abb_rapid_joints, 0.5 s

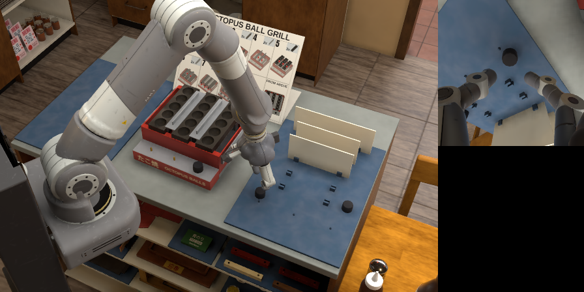R joints 7 38 8 119 -28 20 -63, 560 -10 932, 13 -3 -99, 21 98 0, 40, tips 0 -33 176, 30 125 157, 0 30 178, -30 125 157. Torso joints 884. Base. Camera -112 -831 2146, 38 58 -72, 84 -55 -1
MoveAbsJ [7.4,38.2,8.2,118.5,-27.9,19.7,-62.7], vmax, fine, tool0;
g_MoveTo 40.4;
Set_thumb [0.0,-33.4,175.5];
Set_index [30.3,124.7,156.8];
Set_middle [0.0,30.3,177.9];
Set_ring [-30.3,124.7,156.9];
Set_torso [884.3];
Set_base [0.0,0.0,0.0];

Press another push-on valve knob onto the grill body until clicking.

MoveAbsJ [6.2,40.8,6.6,118.1,-28.2,16.8,-61.1], vmax, fine, tool0;
g_MoveTo 40.8;
Set_thumb [0.0,-33.5,175.5];
Set_index [30.3,124.8,156.7];
Set_middle [0.0,30.7,177.9];
Set_ring [-30.3,124.4,156.8];
